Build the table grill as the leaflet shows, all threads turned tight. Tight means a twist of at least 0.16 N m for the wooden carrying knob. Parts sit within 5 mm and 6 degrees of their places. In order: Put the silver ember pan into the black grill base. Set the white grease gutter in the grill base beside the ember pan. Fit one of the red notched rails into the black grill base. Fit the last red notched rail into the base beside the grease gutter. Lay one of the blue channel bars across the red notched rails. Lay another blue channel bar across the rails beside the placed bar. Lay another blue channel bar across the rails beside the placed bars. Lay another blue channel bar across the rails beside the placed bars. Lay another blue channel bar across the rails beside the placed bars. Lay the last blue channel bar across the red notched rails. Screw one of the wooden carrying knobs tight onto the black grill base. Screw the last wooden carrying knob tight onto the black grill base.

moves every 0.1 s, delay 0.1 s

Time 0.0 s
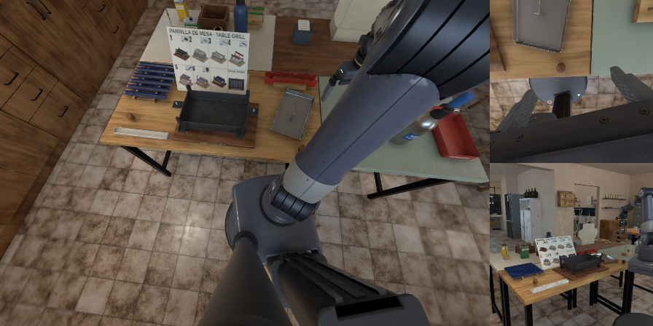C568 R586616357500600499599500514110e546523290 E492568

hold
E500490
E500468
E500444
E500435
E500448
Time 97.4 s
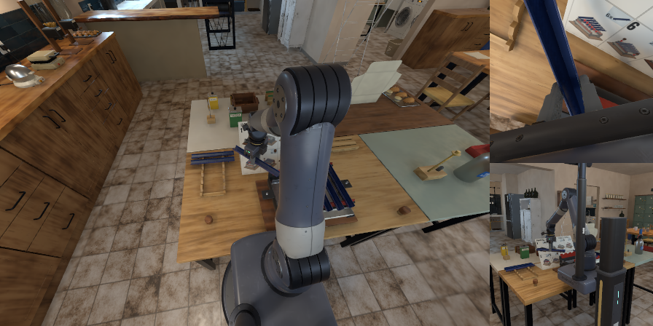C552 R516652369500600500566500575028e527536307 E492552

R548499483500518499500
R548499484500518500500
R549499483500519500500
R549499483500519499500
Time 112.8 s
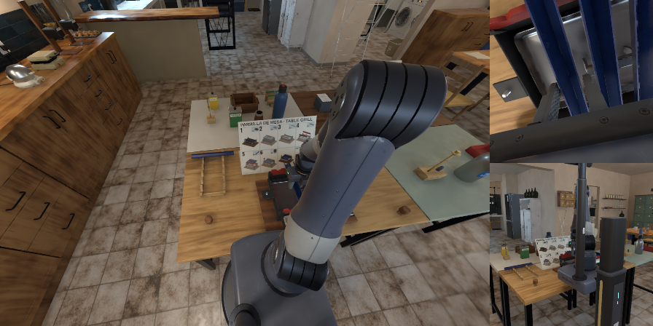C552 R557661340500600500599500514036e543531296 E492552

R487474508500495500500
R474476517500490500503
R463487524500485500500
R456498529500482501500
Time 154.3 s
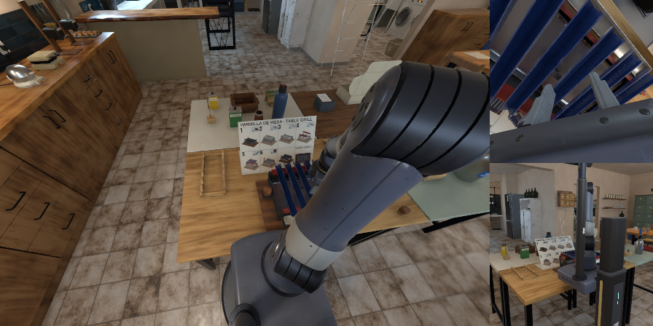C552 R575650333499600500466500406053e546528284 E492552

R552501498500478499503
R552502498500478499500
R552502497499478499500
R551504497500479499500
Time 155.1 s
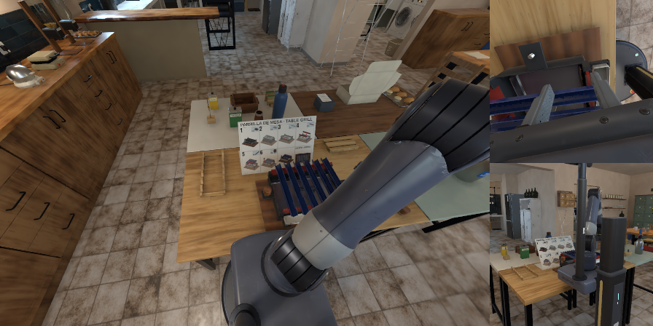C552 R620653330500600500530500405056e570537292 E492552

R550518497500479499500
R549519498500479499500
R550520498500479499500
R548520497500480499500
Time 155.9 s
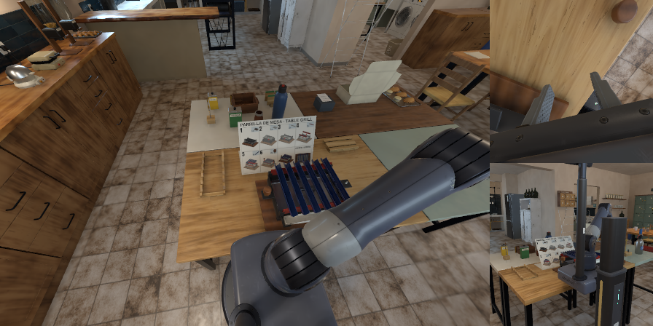C552 R663670327499600500581500441056e600563297 E492552

R548520498500479499500
R547519498500480499500
R543517498501482499500
R534513498501486499500
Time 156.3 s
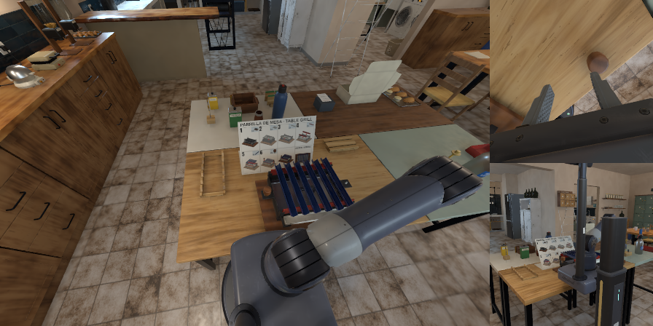C552 R683679326500600500595500468056e612584298 E492552

R523508499500490499500
R512503500
R503501500
hold
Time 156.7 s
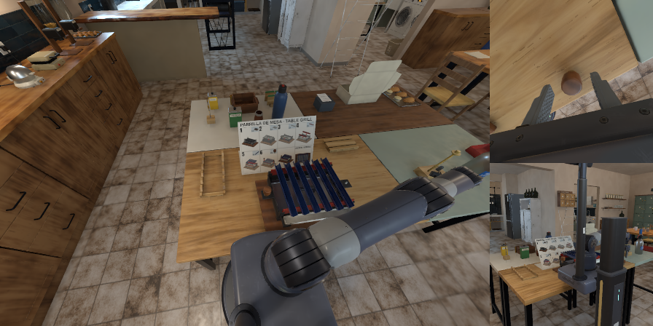C552 R694684325500600500599500484056e617602297 E492552

hold
hold
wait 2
R498498500
hold
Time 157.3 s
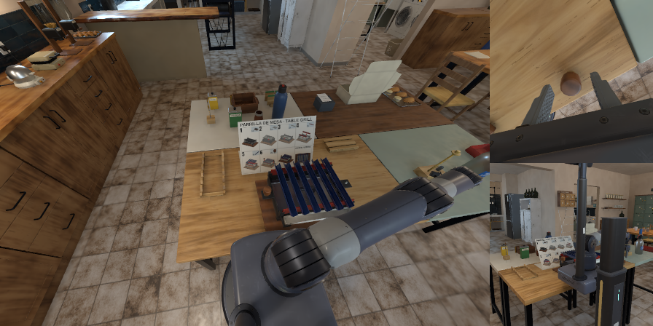C552 R694683326500600500599500483056e617602297 E492552

hold
hold
R498500498500496500500
R497500495500492500496
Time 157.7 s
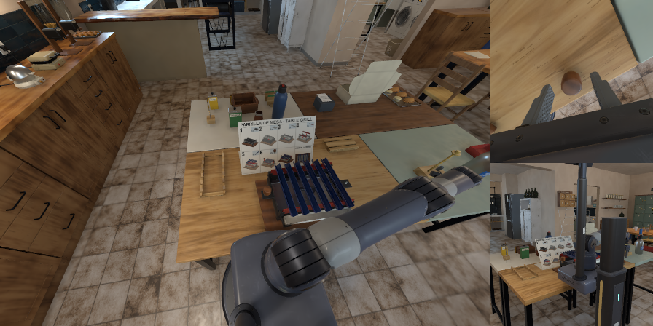C552 R694683326500600500599500484056e617601297 E492552

R496501493500488500500
R496504492500486500500
R497512493500488500500
R498519496500493500500
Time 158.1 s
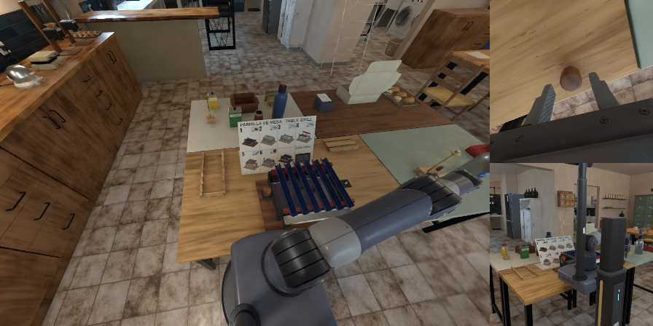C552 R693685323500600500600500502052e617598296 E492552

R498522499
R499519500500500499497
R499511500
R499503500500500500500
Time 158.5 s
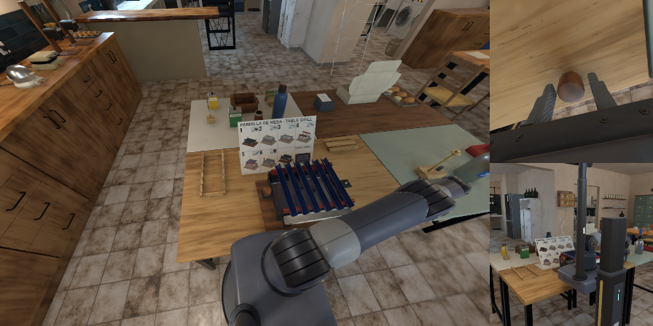C552 R692694322500600500600500506049e618603296 E492552

hold
R499499500500500500460
R499499499500500500460
R499499500500500500460
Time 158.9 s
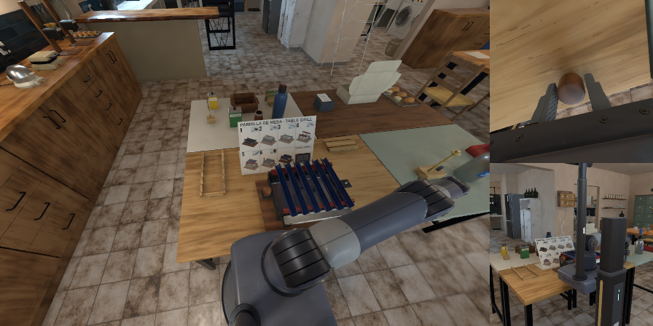C552 R692694322500600500600500506041e618603296 E492552

hold
R499499500
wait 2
R498489500501499500500
R494478501500496500500
R480472506500485499500
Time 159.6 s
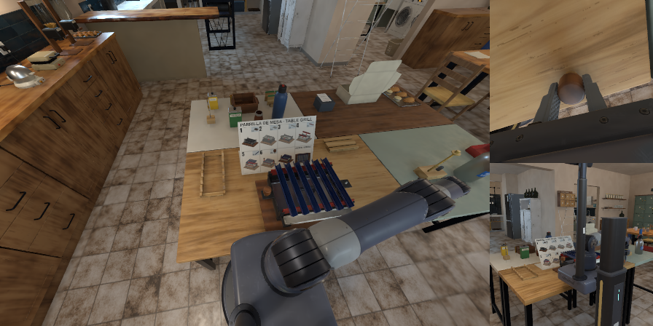C552 R692693322500600500600500507034e618602296 E492552

R465474511500474500500
R455475513500467500500
R452478514500464500500
R450479515500463500500
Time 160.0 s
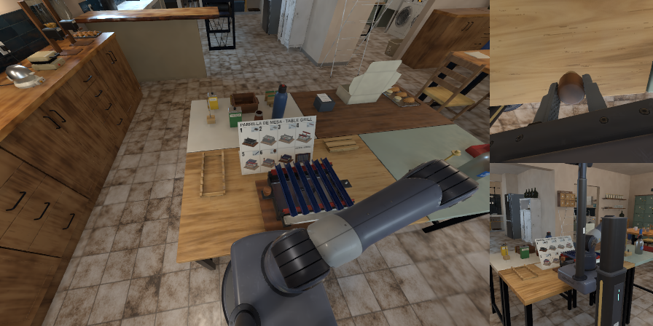C552 R680682326500600500592499539034e611581298 E492552

R451480515499463500500
R451480514499463500500
R450480514500462500500
R451480514500463500500
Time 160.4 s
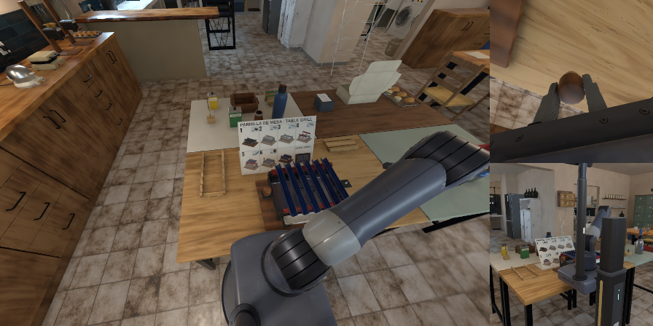C552 R659673333501600500557500582034e598563301 E492552

R451479515500463500500
R451479515500463501500
R452480515500463501500
R454481514500464500500
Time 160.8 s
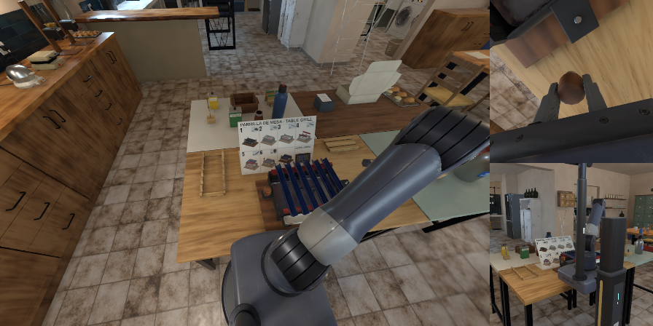C552 R638664340501600500505500600034e585550302 E492552

R456482513500466500500
R465485510500474500500
R476490507500482500500
R489495503500491501500
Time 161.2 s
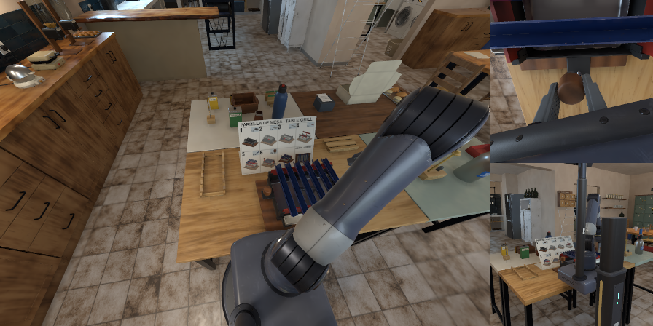C552 R620657346501600500458500591034e573542302 E492552

hold
R500499499500500500500
hold
R501500500
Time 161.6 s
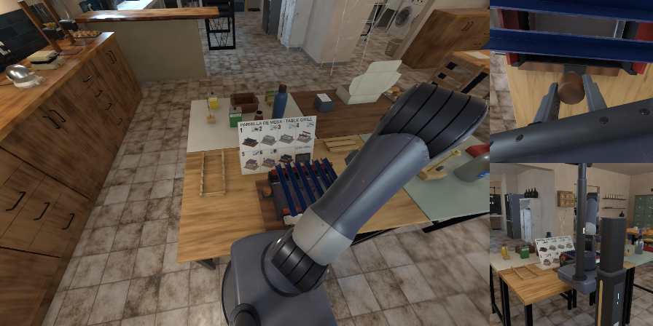C552 R617656346500600500450500587034e571542302 E492552

R506504503
R512507505
R513510505
R511511504
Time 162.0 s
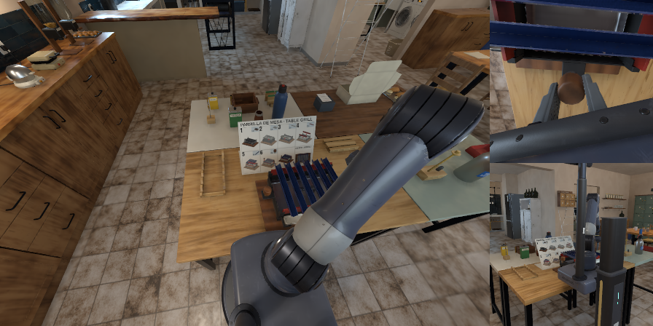C552 R619657347500600500450500587034e573543303 E492552

R506512503500500500500
R502513501
R500512500
R499511499
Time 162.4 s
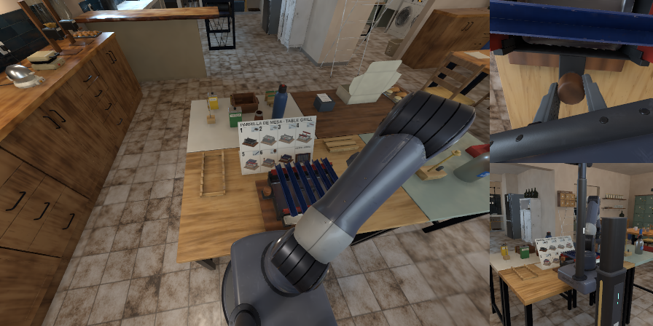C552 R623663349500600500450500587034e577547306 E492552

R499506499
hold
hold
R499503499500525500500
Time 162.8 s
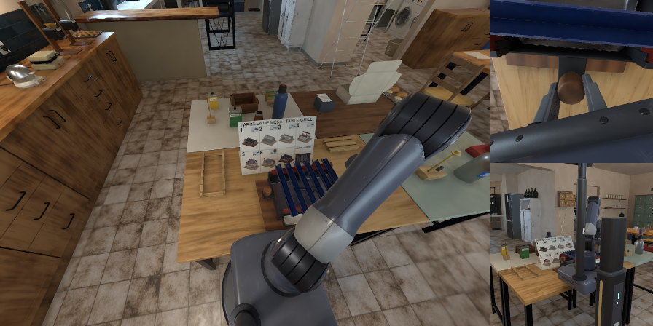C552 R623665349500600500450500587034e578548307 E492552

R499502499500550501500
R499502499500559501500
R499502498500560501500
R499502498500560500500
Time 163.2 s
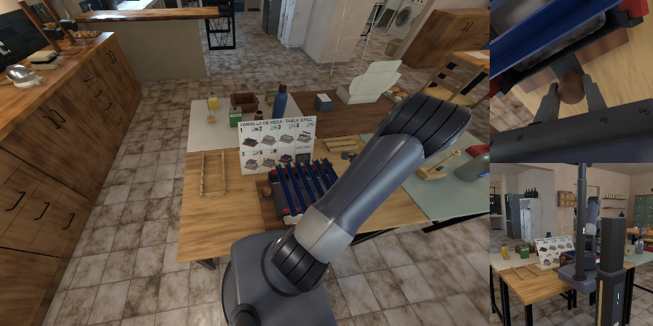C552 R623665349500600500516500599034e578548307 E492552

R499502498500561500500
R499502499500560501500
R498502499500560501500
R498502499500560500500
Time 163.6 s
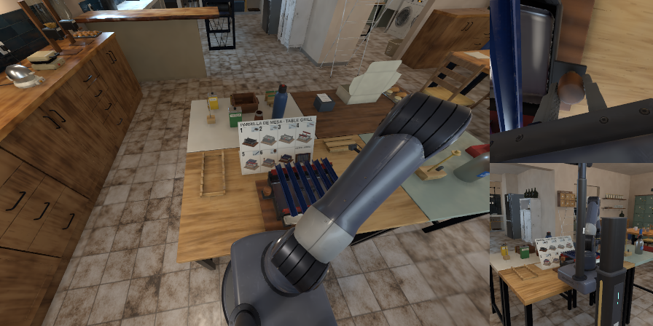C552 R623665349500600500587500549034e578548307 E492552

R498502499500561501500
R498502499500561501500
R498502499500561501500
R498502499500559501500
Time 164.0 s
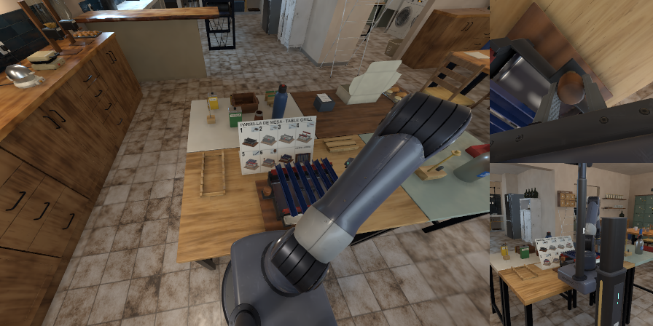C552 R623665349501600500593499463034e578548307 E492552

R498502500500561501500
R499501500501560501500
R499501500501560501500
R499501500501560501500
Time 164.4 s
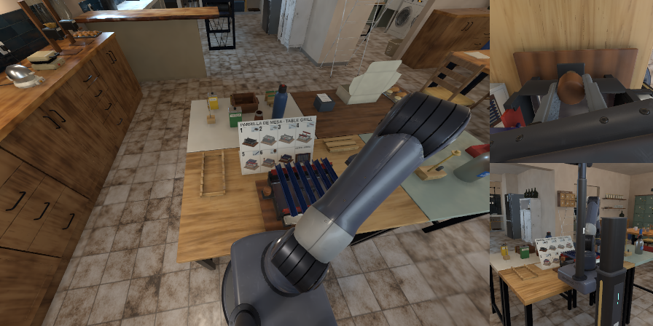C552 R623665349501600499529499404034e577548307 E492552

R499501500501560501500
R499501500501560501500
R499501500501560501500
R500501500501561500500
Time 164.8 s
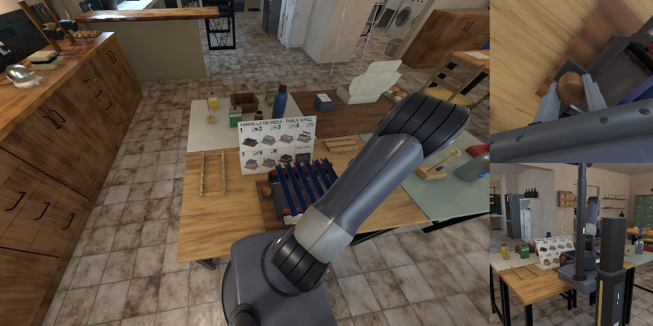C552 R623665349500600499444499417034e578548307 E492552

R500501500501556500500
R500501500501537500500
hold
hold
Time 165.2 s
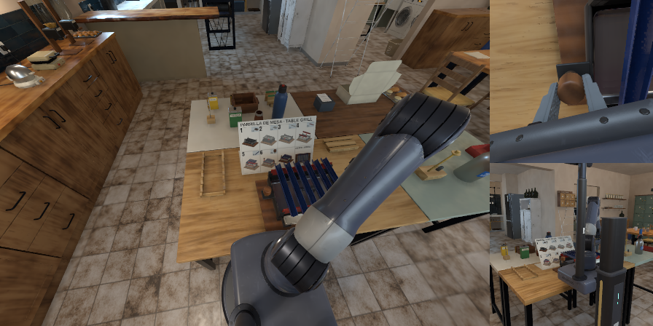C552 R623666349500600500405500467034e578549307 E492552

hold
R499501499500501500510
R499501499500501500509
hold
R500500500
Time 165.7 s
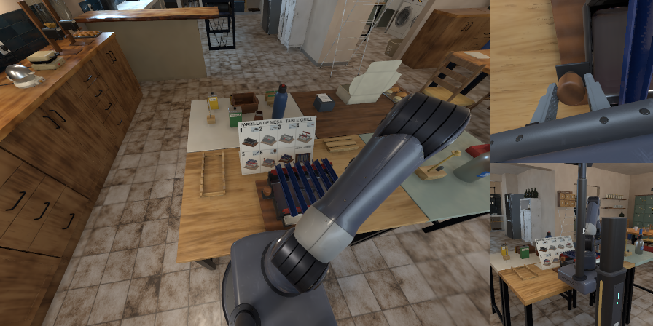C552 R623666349499600499405499468043e578549307 E492552

R500499500500487500500
R500499499500465500500
R499499498501450499500
R499499499501444499500
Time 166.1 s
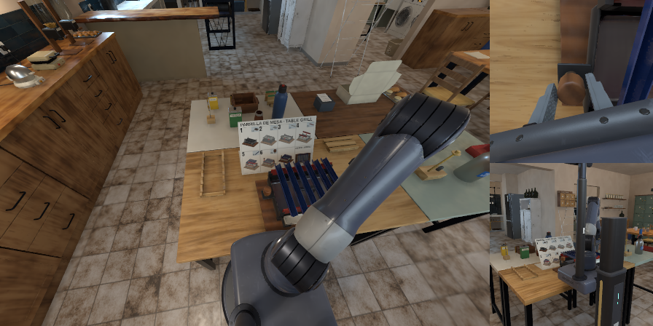C552 R623666349499600499415499447043e578549307 E492552

R500499500500444500500
R500499500500444500500
R500499499500445500500
R499499499500445499500
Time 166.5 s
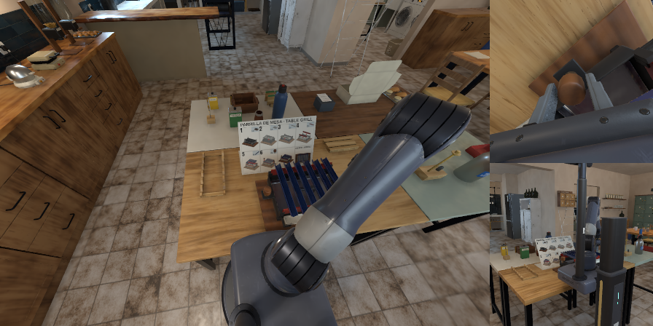C552 R623666349500600500483500401043e578548307 E492552

R499500500500443499500
R499500500500444500500
R500499499500443500500
R500499499500445500500
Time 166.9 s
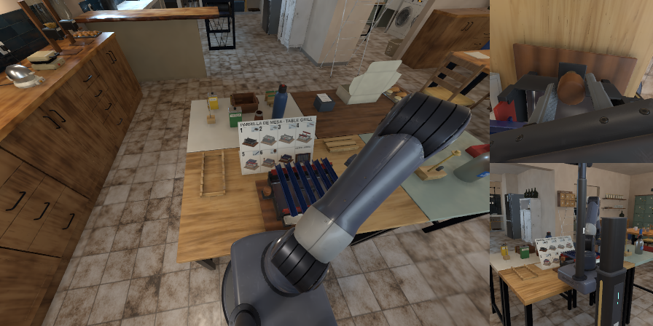C552 R623666349500600500562500421043e578548307 E492552

R500499500500445500500
R500500500500443499500
R499500499500443499500
R499499499500444500500
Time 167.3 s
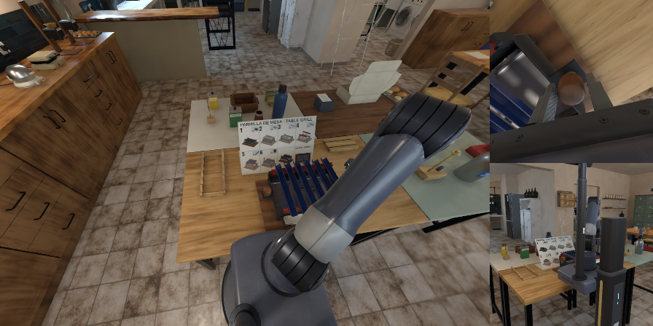C552 R623666349500600500600500492043e578548307 E492552

R500499500500445500500
R500499500500445500500
R499500500500443500500
R499500499501444499500
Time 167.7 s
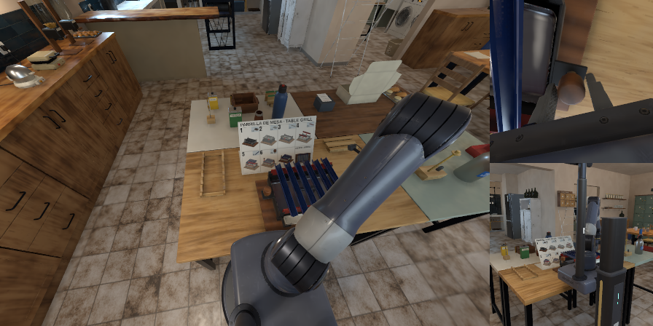C552 R623666349500600500572500569043e578548307 E492552

R500499499501457499460
R500499499500479500460
R500499500500495500460
R499500499500500500465
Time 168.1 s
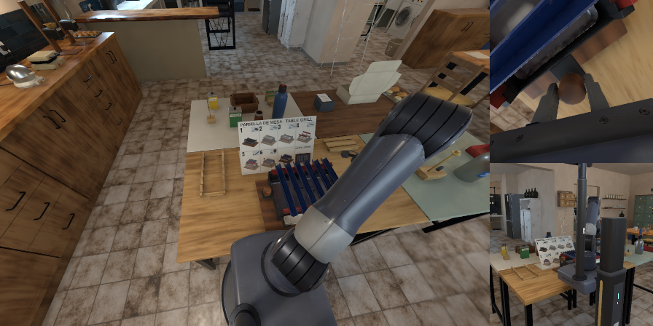C552 R623665349500600500520500598036e578548307 E492552

hold
hold
R499500499500513500500
R499500499500537500500
R499500499500554500500
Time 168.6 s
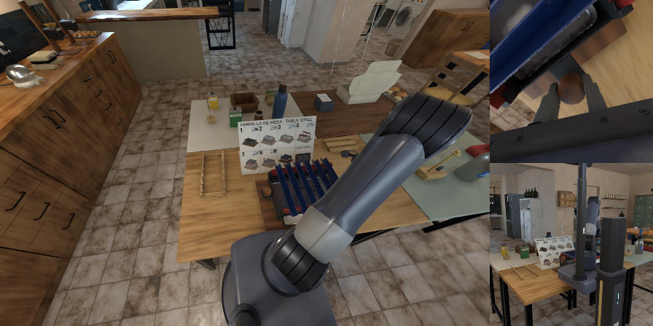C552 R623665349500600500527500596035e578548307 E492552

R499500499500559501500
R499500499500560501500
R499500499500561501500
R499500499500561501500
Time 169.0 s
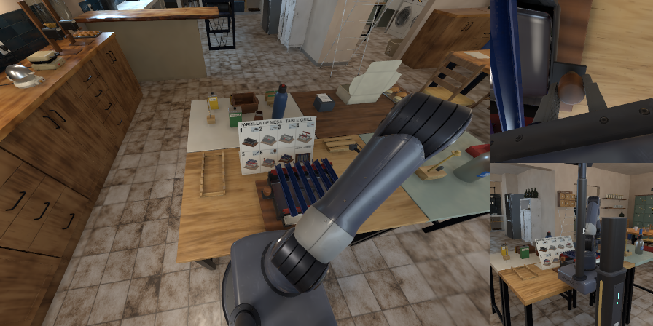C552 R623665349500600500589499545035e578548307 E492552

R499500499500559501500
R499500499500559501500
R499500499500560501500
R499501499500559501500
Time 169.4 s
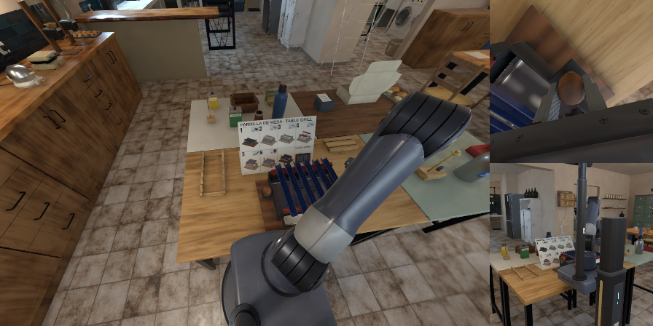C552 R623666349501600500591499458035e577548307 E492552

R499501499501560501500
R499501499501561501500
R499501499501559501500
R499501499501560501500
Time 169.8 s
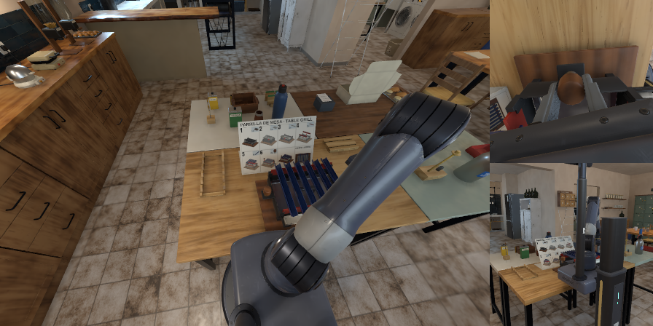C552 R623666349501600499524499403035e577548307 E492552

R499501499501561501500
R499501499501560501500
R499501499501560501500
R499501499500560500500
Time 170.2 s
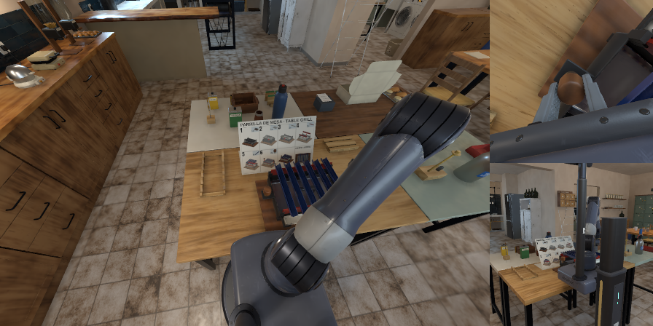C552 R623666349500600499440500420035e578548307 E492552

R499501499500561500500
R499501499500559500500
R499501499500559501500
R499501499500548501500
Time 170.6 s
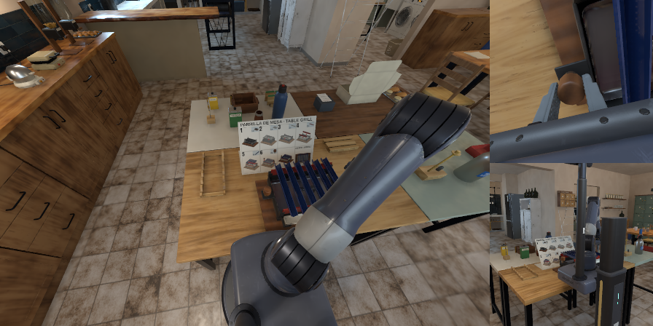C552 R623666349500600500400500496035e578548307 E492552

R499501499500523500500
hold
hold
R499501499500500500510
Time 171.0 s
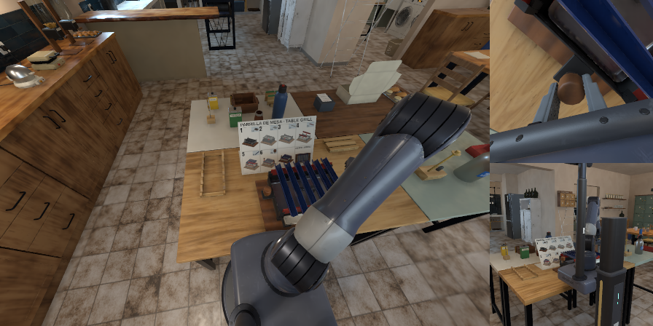C552 R623666349500600500408500538035e578548307 E492552

R499501499500500500509
hold
hold
R500499500500496500500
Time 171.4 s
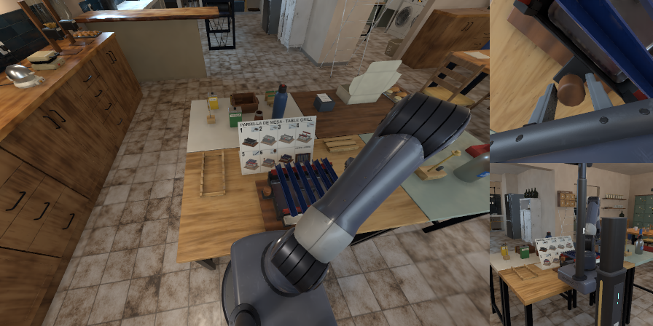C552 R623666349500600500408500538044e578548307 E492552

R500499500500476500500
R500499500500455500500
R500500499500445500500
R499500499500442500500
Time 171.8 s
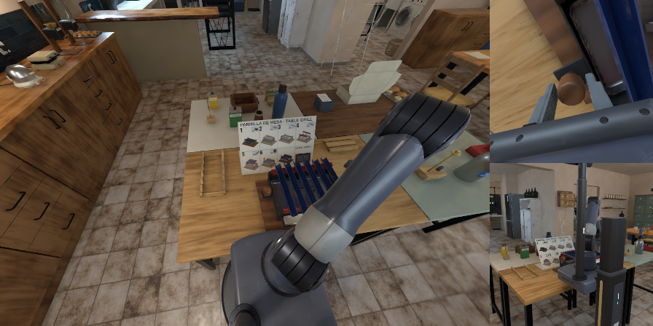C552 R623666349500600500400500495044e578549307 E492552

R499499499500442500500
R499499500500443500500
R500499500500442500500
R500500500501442500500
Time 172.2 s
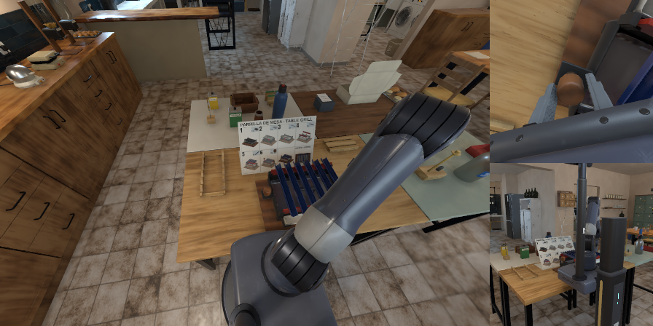C552 R623666349500600499438499421044e578549307 E492552

R500499499501442500500
R499499499500443499500
R499499500500443499500
R500500500500443500500
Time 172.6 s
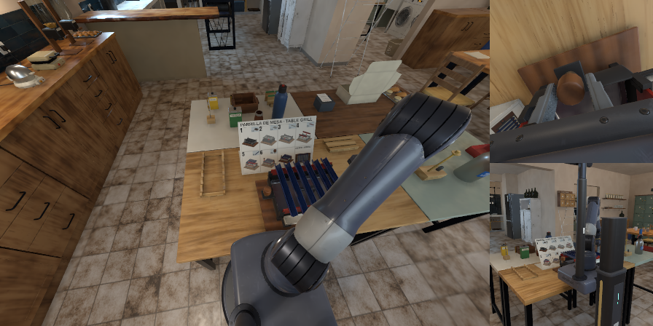C552 R623666349500600500520500402044e578548307 E492552

R500500499500443500500
R500499499500442500500
R499499500500443499500
R500499500500443499500
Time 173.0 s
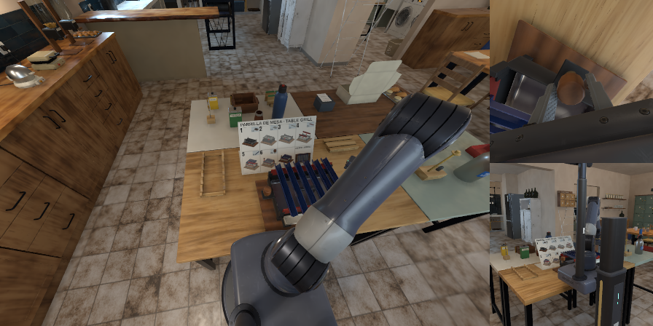C552 R623666349500600500587500451044e578548307 E492552

R499499500500443500500
R500499499500443500500
R500500499500443500500
R500500499500442499500
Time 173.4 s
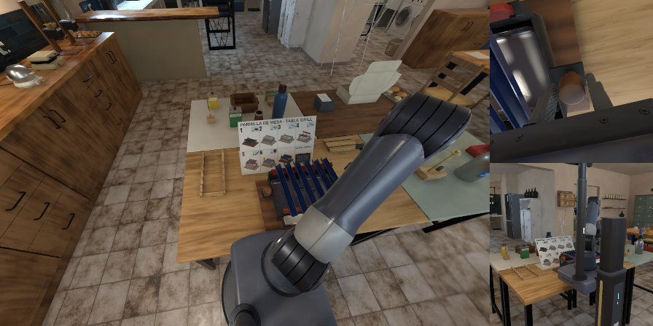C552 R623666349500600500594500533044e578548307 E492552

R499500500500443499500
R499499500500447500460
R499499500500467500460
R500499499500488500460
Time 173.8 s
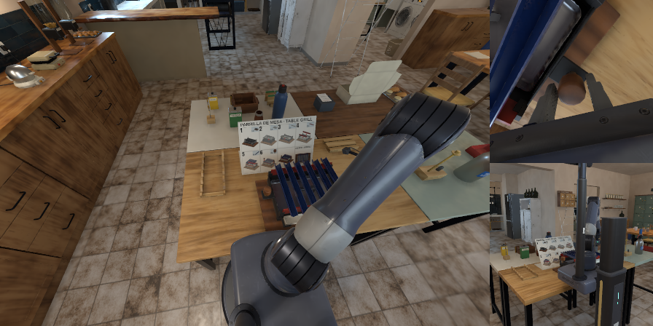C552 R623666349500600500542500591038e578548307 E492552

R499500499500498500464
R499500499500504500500
R499500499500525500500
R499500499500547500500
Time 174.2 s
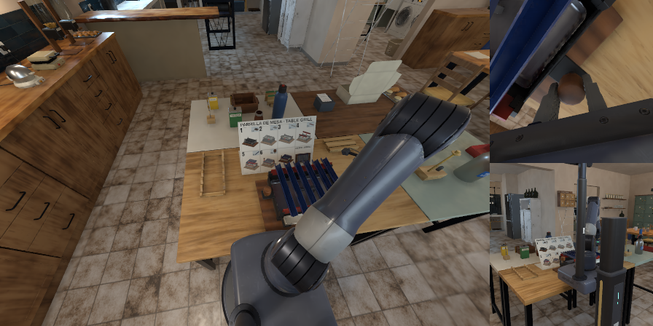C552 R623666349500600500544500590035e578548307 E492552

R499500499500557500500
R499500499500560500500
R499500499500560500500
R499500499500560501500
